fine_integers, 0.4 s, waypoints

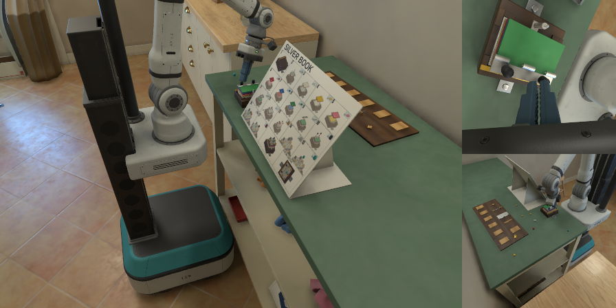R 357 34 930, -36 -20 -91, -79 -46 41, 3. Base. Camera -38 -1033 1506, 23 73 -64, 95 -31 -1
35659,3401,93007,23943,-13875,-3015,282,0,0,0

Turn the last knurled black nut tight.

35501,3305,92722,23945,-13859,-2911,500,5,1,0
